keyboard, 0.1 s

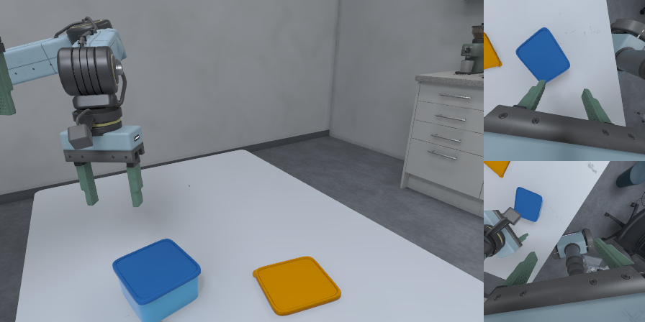R -314 68 332, 0 100 0, -28 0 -96, 110. L -223 245 477, 0 100 0, -99 0 11, 70. Camera 425, -1 36 93, 100 3 0

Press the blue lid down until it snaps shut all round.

esc
